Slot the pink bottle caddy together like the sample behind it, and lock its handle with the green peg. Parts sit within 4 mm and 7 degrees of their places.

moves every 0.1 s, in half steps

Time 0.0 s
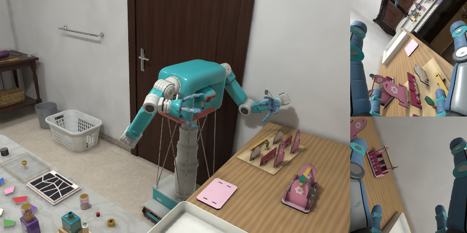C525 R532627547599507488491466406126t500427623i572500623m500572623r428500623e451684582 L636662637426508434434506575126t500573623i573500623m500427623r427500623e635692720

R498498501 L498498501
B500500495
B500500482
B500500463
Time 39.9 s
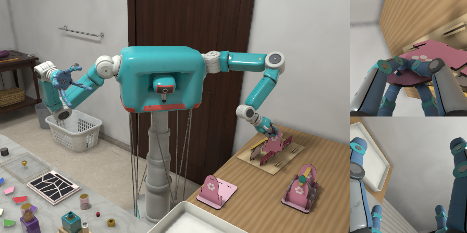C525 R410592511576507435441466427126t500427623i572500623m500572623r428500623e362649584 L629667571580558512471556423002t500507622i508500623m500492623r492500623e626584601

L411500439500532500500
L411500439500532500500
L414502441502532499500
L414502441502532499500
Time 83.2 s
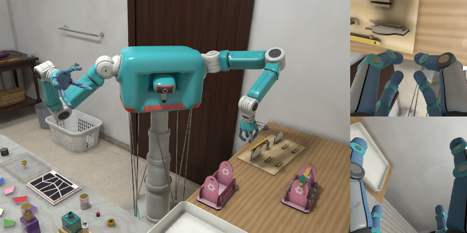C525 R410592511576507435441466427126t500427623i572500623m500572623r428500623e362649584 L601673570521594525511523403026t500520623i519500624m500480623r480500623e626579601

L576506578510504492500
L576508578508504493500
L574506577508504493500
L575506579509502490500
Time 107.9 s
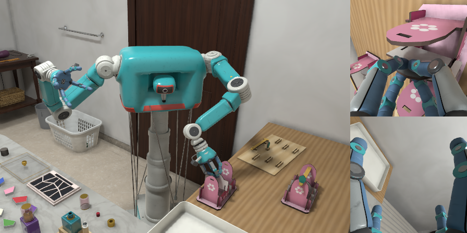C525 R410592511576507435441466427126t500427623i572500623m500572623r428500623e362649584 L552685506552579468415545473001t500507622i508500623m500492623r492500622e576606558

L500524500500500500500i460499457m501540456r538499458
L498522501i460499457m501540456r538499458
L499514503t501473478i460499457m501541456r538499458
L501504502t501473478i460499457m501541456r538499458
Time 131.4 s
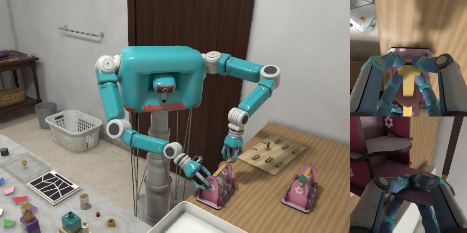C525 R544692498573547450488437423002t500493622i508500623m500508623r492500623e441660557 L572683537497600500597503522017t500515621i514500622m500484623r483500622e618597585

L493496492499498498500i460498463r540497465
L488496485500498496500i460498463r540497465
L487496482i460498463r540497465
L487496483i460497463r540497465
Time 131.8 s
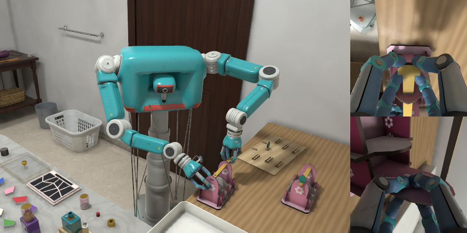C525 R544692498573547450488437423002t500493622i508500623m500508623r492500623e441660557 L571683534499600501597501523017t500515621i514500622m500484623r483500622e615597582

L489496483i460497463r540497465
L490498485i460497463r540497465
L492498490i460497463r540497465
Li460497463r540497465
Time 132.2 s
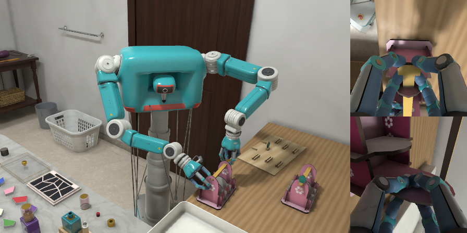C525 R544692498573547450488437423002t500493622i508500623m500508623r492500623e441660557 L569683532499600501597501523017t500515621i514500622m500484623r483500622e613598580

Li460497463r540497465
Li460497463r540497465
Lt500478485i467498474m499535472r533498476
Lt500492496i487499494m500514493r513499494
Lt500501500i501500500m500499500r499500500
Rt500526480i461501456r539501455 Lt500502500i502500500m500498500r499500500
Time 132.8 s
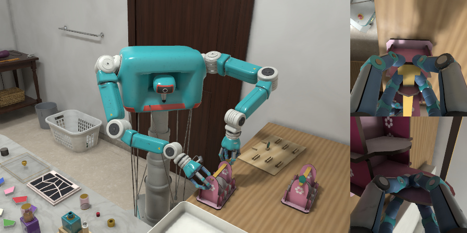C525 R544692498573547450488437423002t500493622i508500623m500508623r492500623e441660557 L569683532499600501597501523021t500517622i516500623m500483623r482500623e613598580

Lt500502500i502500500m500498500r498500500
Lt500503500i503500500m500497500r497500500
Lt500506500i507500500m500494500r495500500
Lt500506501i507500500m500493500r494500500
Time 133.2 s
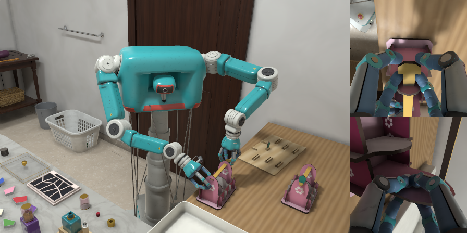C525 R544692498573547450488437423002t500493622i508500623m500508623r492500623e441660557 L569683531499600501597501523030t500522622i521500623m500479623r477500623e613598580

Lt500503501i505500500m500496500r496500500
Lm500496500
L500496500r498500501
L501486502
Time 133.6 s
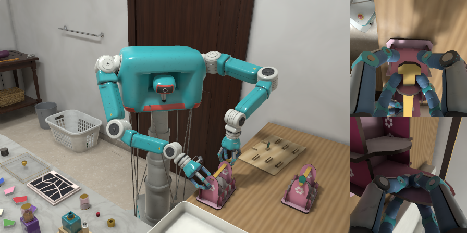C525 R544692498573547450488437423002t500493622i508500623m500508623r492500623e441660557 L569682531499600501597501523035t500524623i525500623m500476623r475500623e613598580

L501474504498500501500t500496500i496500500m500502501r502500501
L506476511489500506500t500495500i495500500r505500500
L511484517479500512500t500495500i495500500m500505500r506500500
L514492520472502517500t500495500i495500500m500506500r506500500e544488560
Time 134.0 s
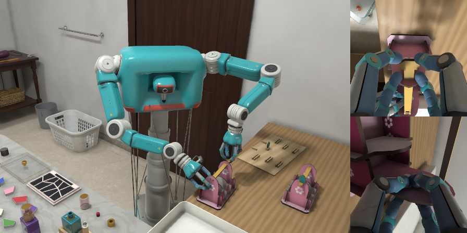C525 R544692498573547450488438423002t500493622i508500623m500508623r492500623e441660557 L570678533492599490597510522027t500519623i520500623m500478623r479500623e618595586

L514496520468502518500t500495500i495500500m500506500r506500500
L512498521468502518500t500495500i495500500m500505500r506500500
L512500521468502518500t500495500i495500500m500506500r506500500
L511504517473502514500t500495500i495500500m500506500r506500500
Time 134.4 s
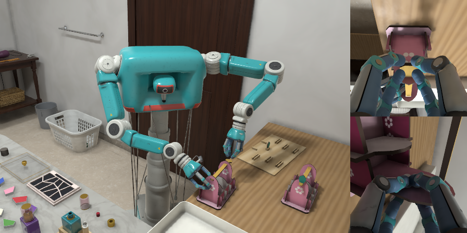C525 R544692498573547450488437423002t500493622i508500623m500508623r492500623e441660557 L573678537479592467595528516015t500513623i515500623m500485624r485500624e627595601

Ri461501455r539501454 L507510512481502511500t500495500i495500500m500506500r506500500
L504518505489502506500t500495500i494500500m500506500r506500500
L501520502t500495500i494500500m500506500r507500500
L496514495t500495500i494500500m500506499r507500499
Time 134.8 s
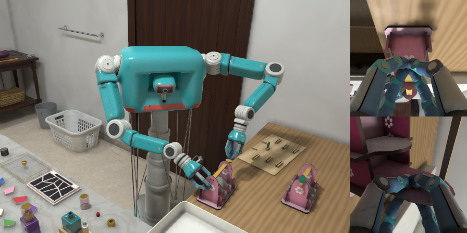C525 R544692498573547450488437423002t500493622i508500623m500508623r492500623e441660557 L573682538475589461594532513003t500507624i509500624m500491624r491500625e629598606

L494508489t500495499i494500499m500507499r507500499
L493502488t500496498i495500497m500505497r506500497
L492498490t500494497i492500496m500508496r509500495
L489496487i492500496m500508496r509500495
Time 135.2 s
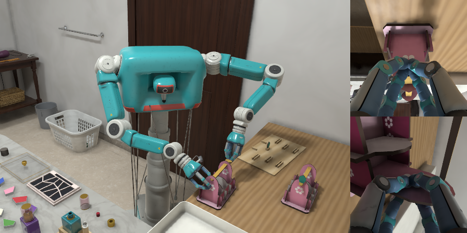C525 R544692498573547450488437423002t500493622i508500623m500508623r492500623e441660557 L572683536475589462594532513000t500506624i508500624m500493624r493500624e628600603

L488498485
L490498485
L491496486r508500496
L493496492t500495497m500507496
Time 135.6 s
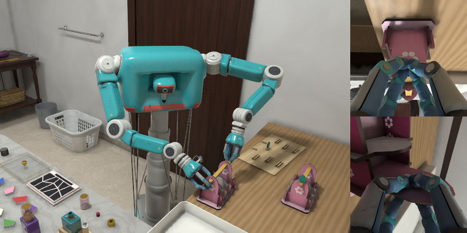C525 R544692498573547450488437423002t500493622i508500623m500508623r492500623e441660557 L570683533475589462594532514000t500506624i508500624m500493624r493500624e627601601

hold
hold
L497496497r507500496
Li493500496
L497496497t500496497
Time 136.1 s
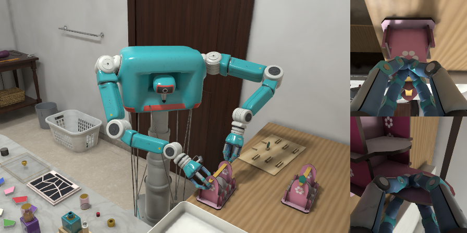C525 R544692498573547450488437423002t500493622i508500623m500508623r492500623e441660557 L570683533475589462594532514000t500506624i508500624m500493624r493500624e626601600

hold
Lm500506496
hold
Rt500520485i467501468m501467470r534501467 Li494500497m500506497r506500497
Rt500507496i486501492m500486492r514501492 L502486506t500501499i498500498m500501498r501500498
Rt500499500i501500500m500501500r499500500 L508474514500502500500t500509499i507500499m500492499r492500499
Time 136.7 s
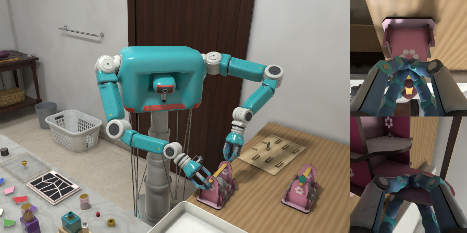C525 R544692498573547450488438423004t500492622i508500623m500509623r492500623e441660557 L570681533475589462594532513002t500508623i508500623m500492623r492500624e627601601

Rt500498500i502500500m500502500r498500500 L516460526506510498500t500514500i512500500m500487500r486500500e512456521
Rt500497500i503500500m500503500r497500500e501500502 L523452534511520496500i512500500m500488500r487500500e510444520
Rt500496500i504500500m500503500r497500500 L525452533515528494500m500492501
Rt500490500i510500500m500509500r490500500 L526458535519532493500t500502500i504500500r496500500
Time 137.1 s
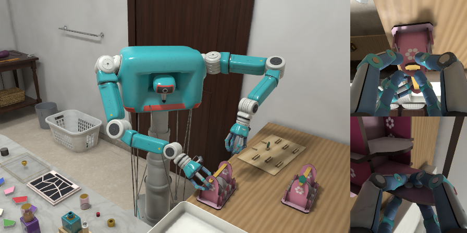C525 R544692498573548451488438422012t500488623i512500623m500513623r488500623e441660557 L575672540473593474596528501027t500521623i520500623m500480623r479500623e629591605

Rt500490500i510500500m500509500r489500499 L527470537519532493500r499500500
Rt500494500i506500500m500506500r493500500 L529480538517532494500
Rr498500500 L534492539517534494500
L537502542518534491500t500499500r501500500
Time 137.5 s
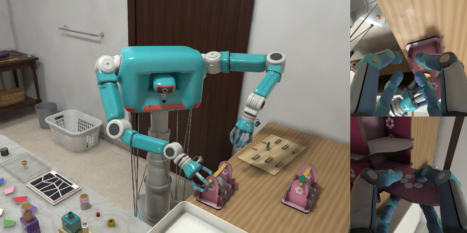C525 R544692498573547451488438422027t500480623i520500623m500520623r480500623e441660557 L582669549474596493595524480027t500521623i520500623m500480623r479500623e629586609

L539506541518532491500i499500500m500501500
L541508540519532493500r501500500
L541510540519532493500
R497496503 L539508541516532492500
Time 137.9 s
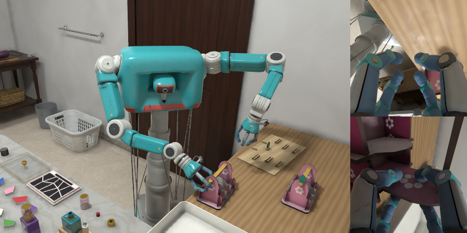C525 R544692498573547451488438422027t500480623i520500623m500520623r480500623e441660557 L591672558480597512589523461026t500520623i520500623m500481623r480500623e630586610

R488490509 L539508541516532492500
R478484515 L540508543518532491500
R464474522 L539508541518532491500
R453466522 L539510541517532494500
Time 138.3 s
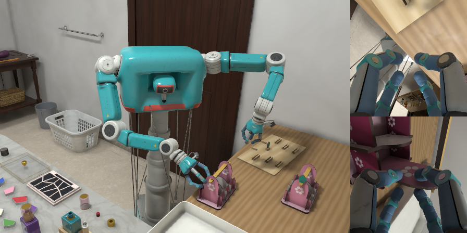C525 R538688502573548451488438422027t500480623i520500623m500520623r480500623e435662559 L600674567491596528579524443026t500520623i519500623m500481623r480500623e630587611

R445452495504502499500 L537510542517532494500e499498496
R440442461510502498500 L539508541518532491500
R441438439512502498500 L538508539518532491500
R442438432512502498500 L539510541518532491500
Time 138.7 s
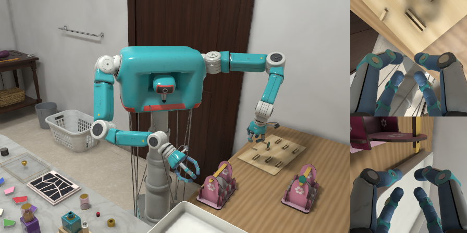C525 R525677493573550453486444419027t500480623i520500623m500520623r480500623e424660552 L609676576505591541564529429026t500520623i519500623m500481623r480500623e630587610

R442436432512502498500e455450438 L540510543516532492500
R442436432513502500500 L538512543517532494500
R442436430513502500500 L537514542519530493500
R442438430512502498500 L537516542518530491500
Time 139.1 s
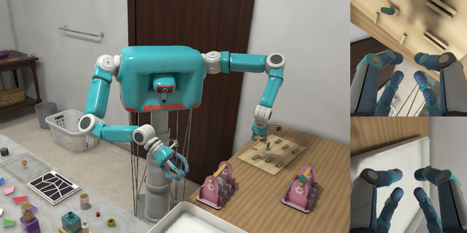C525 R512663477572554457484452414027t500480623i520500623m500520623r480500623e414649539 L618680586520584550548536420026t500520623i519500623m500481623r480500623e630588611

R442438430512502498500 L540520543516532492500
R440438433514502497500 L540524545516532492500
R444446436512502498500 L538528543516532492500
R450462440510502498500 L537532542517530494500
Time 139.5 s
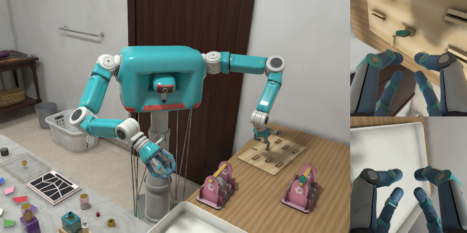C525 R500652463573556461482460410027t500480623i520500623m500520623r480500623e409637532 L627685595538576553530544416026t500520623i519500623m500481623r480500623e631591611

R463494458508502499500 L536534540517528494500
R478522476 L534536539514526492500
R490532491502502499500 L526530531509520495500
R497528499 L519520521506514498500
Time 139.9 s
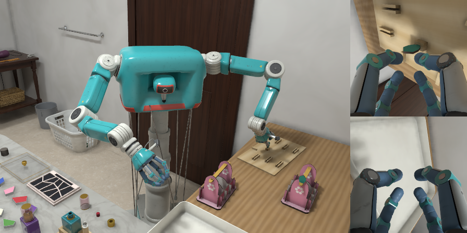C525 R496656458573557462481464409027t500480623i520500623m500520623r480500623e409636531 L634693602550569552517551416026t500520623i519500623m500481623r480500623e630596611

R499514503 L508510510
hold
L500496500499500498500
L500496500
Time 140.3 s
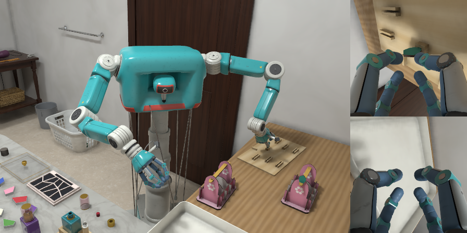C525 R496657458573557462481463409027t500480623i520500623m500520623r480500623e409637531 L635694603551568552516552416026t500520623i519500623m500481623r480500623e630597611

L501498502500500500500
L507506508
L514514514e499504498
L517518517
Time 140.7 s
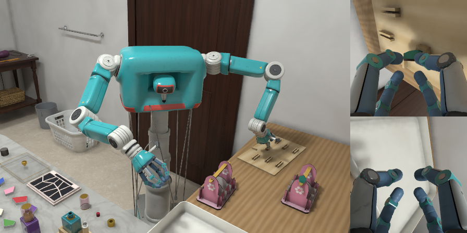C525 R496657458573557462481463409027t500480623i520500623m500520623r480500623e409637531 L637696605551568552516552416026t500520623i519500623m500481623r480500623e630598611

L520520518
L518520519
L513516517
L505508509
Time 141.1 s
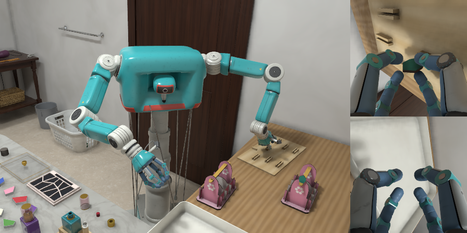C525 R496657458573557462481463409027t500480623i520500623m500520623r480500623e409637531 L640700608551568552516552416026t500520623i519500623m500481623r480500623e631600612

hold
hold
Lt500496500i496500500m500504500r505500500
Li495500500m500505500
Lt500495500i495500500m500505500r506500500
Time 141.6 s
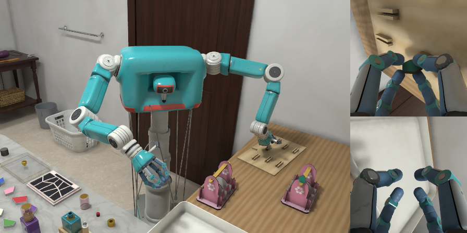C525 R496657458573557462481463409027t500480623i520500623m500520623r480500623e409637531 L641700608551568552516552416019t500516623i516500623m500484623r484500624e631600612

Lt500495500i495500500m500505500r506500500
Lt500496500i495500500m500505500r506500500
Lt500495500i495500500m500506500r506500500
Lt500495500i494500500m500506500r506500499
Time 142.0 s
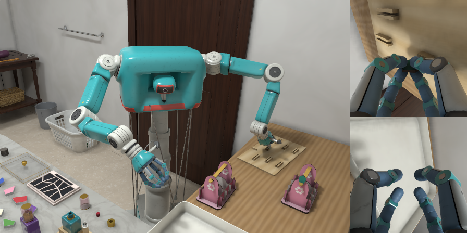C525 R496657458573557462481463409027t500480623i520500623m500520623r480500623e409637531 L641700608551568552516552416009t500511623i512500624m500489624r489500624e631600612

Lt500495500i494500499m500506499r503500499
Lt500494496i489500493m500511493r512500493
Lt500482486i472500478m500528478r529500478
Lt500473476i462500462m500538461r539500461
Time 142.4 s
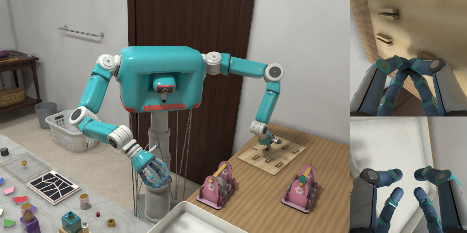C525 R496657458573557462481463409027t500480623i520500623m500520623r480500623e409637531 L641700608551568552516552416003t500508622i508500622m500492623r492500623e631600612

Lt500472475i462500459m500539458r540500457
L500498500500500500500i462500459
R500498500 Lt500474477r539500458
hold
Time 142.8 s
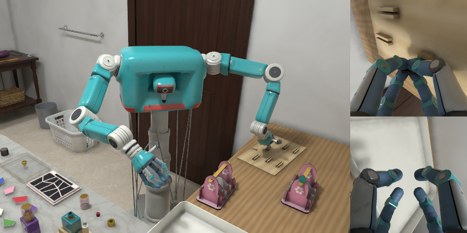C525 R496658458573557462481463409027t500480623i520500623m500520623r480500623e409637531 L641700608551568552516552416002t500507621i508500622m500492622r492500622e631600612

hold
hold
L501482502
L497468499
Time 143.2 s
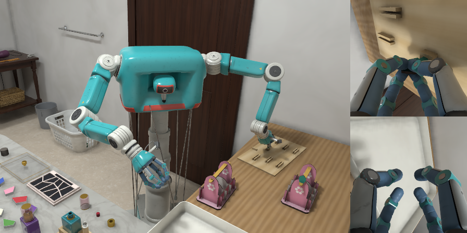C525 R496658458573557462481463409027t500480623i520500623m500520623r480500623e409637531 L641698608551568552516552416002t500507621i508500622m500492622r492500622e631599613

L482460481500506500500
L464460462500514500500
L447464443500522500500
L435468428500526500500
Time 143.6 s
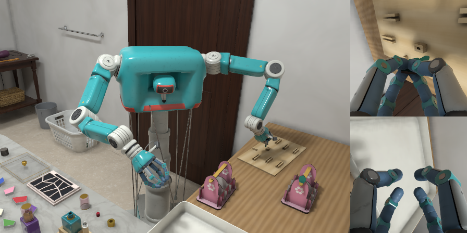C525 R496657458573557462481463409027t500480623i520500623m500520623r480500623e409637531 L632691598557569545505552415002t500507621i508500622m500492622r492500622e630596610

L430468422500528500500
L431468424500528500500e473500435
L431468424500528500500e468500433
L431468424500528500500e464498432
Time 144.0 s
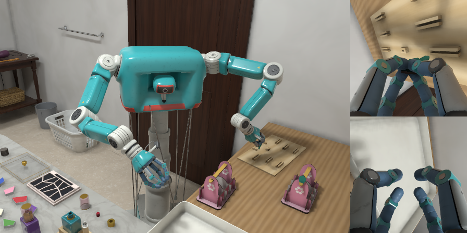C525 R496658458573557462481463409027t500480623i520500623m500520623r480500623e409637531 L617684580565569532487552416002t500507621i508500622m500492622r492500622e625596596

L431470424500528500500
L431470424500528500500
L431470424500528500500t500475478m500539457
L431468424500528500500
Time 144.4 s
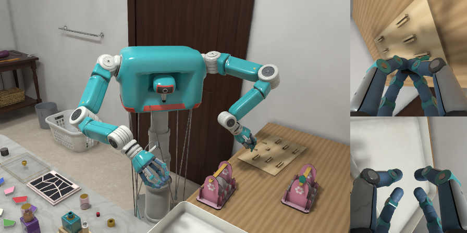C525 R496657458573557462481463409027t500480623i520500623m500520623r480500623e409637531 L602678562571569517469552420002t500507621i508500622m500492622r492500622e615596582

L431468424499528498500
L431468425499528498500e440476442
L431468424498528501500e429462443
L431468424500528500500
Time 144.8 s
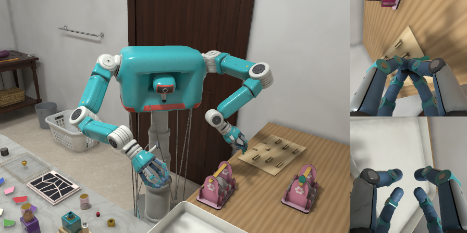C525 R496657457573557462481463409027t500480623i520500623m500520623r480500623e409637531 L587671545573568501453552428002t500507621i508500622m500492622r492500622e602591569

L431470425500528500500
L433470425500528500500
L432468423498528501500
L431468424498528501500
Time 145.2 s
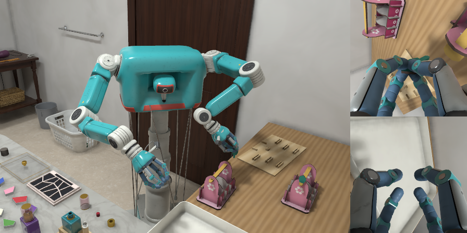C525 R496658458573557462481463409027t500480623i520500623m500520623r480500623e409637531 L572665527572568486439552440002t500507621i508500622m500492622r492500622e589588562

L431468425500530500500
L431468425500530500500
L432468423500528500500t500475479i462499458r539499458
L433470425498528501500
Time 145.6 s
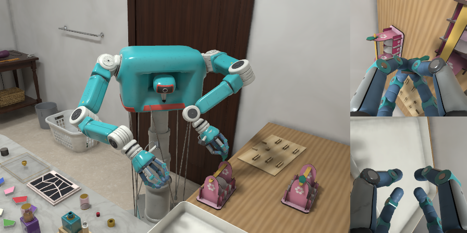C525 R496658458573557462481463409027t500480623i520500623m500520623r480500623e409637531 L556659509567568471428552455002t500507621i508500622m500492622r492500622e576585557

L435478428498528501500
L441490435500524500500
L459514453500518500500
L475532473498512501500
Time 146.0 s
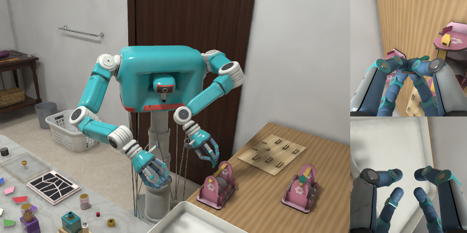C525 R496658458573557462481463409027t500480623i520500623m500520623r480500623e409637531 L545660497562568461421552467002t500507621i508500622m500492622r493500622e565587554

L489536489
L497528499
L499514503
hold
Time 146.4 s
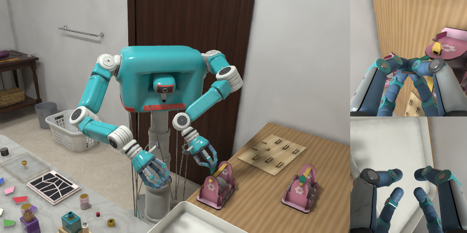C525 R496657458573557462481463409027t500480623i520500623m500520623r480500623e409637531 L544665496561568459421552468002t500507621i508500622m500492622r493500622e563592554

L501498502
hold
L501498502t500475480i462499458m500539456r539499458
L501508502503500497500i462499458r539499458
L501518502504500494500i462499458r539499458
L501522502504500494500i462499458r539499458
